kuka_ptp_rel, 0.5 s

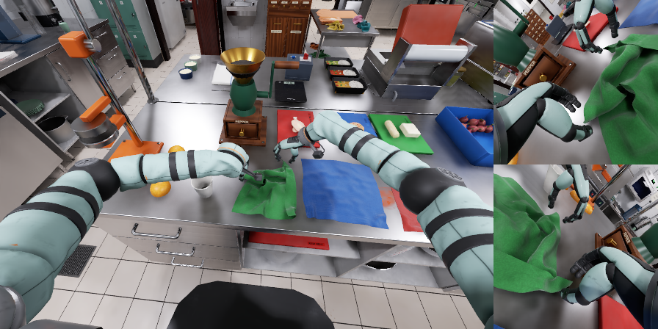R joints 67 30 -60 53 117 -66 -35, 592 -84 892, 0 0 -100, 26 96 0, 30, tips 13 18 104, 18 61 105, 4 61 105. L joints 61 37 -70 99 55 -87 99, 513 63 892, 0 0 -100, -100 9 0, 36, tips 13 -15 104, 18 -63 105, 3 -64 105. Torso joints 299. Base. Head 6 46. Camera 111 8 1423, 64 7 -77, 10 -100 -1

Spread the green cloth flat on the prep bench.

R: PTP_REL {A1 -1.37, A2 -0.47, A3 0.27, A4 -0.48, A5 -0.93, A6 1.33, A7 -1.68}
R: GRIP(30.5)
L: PTP_REL {A1 -0.76, A2 -1.02, A3 -0.44, A4 -1.89, A5 -1.06, A6 1.52, A7 -0.83}
L: GRIP(36.1)
